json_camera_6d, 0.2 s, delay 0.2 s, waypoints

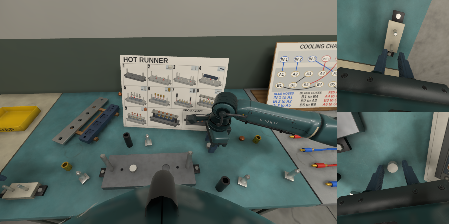R 163 128 555, 0 70 71, -4 -71 70, 42. L -482 202 391, -1 70 72, 4 72 -70, 26. Base. Camera 504, 0 -70 -71
{"right": {"position": [0.163, 0.128, 0.555], "rotation": [-0.999, 0.028, -0.022, -0.036, -0.709, 0.705], "gripper": 0.042}, "left": {"position": [-0.482, 0.202, 0.391], "rotation": [0.999, -0.025, 0.032, 0.040, 0.715, -0.698], "gripper": 0.026}, "base": [0.000, 0.000, 0.000]}

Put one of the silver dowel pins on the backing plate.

{"right": {"position": [0.164, 0.128, 0.555], "rotation": [-0.999, 0.026, -0.035, -0.043, -0.715, 0.698], "gripper": 0.042}, "left": {"position": [-0.482, 0.201, 0.391], "rotation": [0.999, -0.025, 0.032, 0.040, 0.715, -0.698], "gripper": 0.026}, "base": [0.000, 0.000, 0.000]}
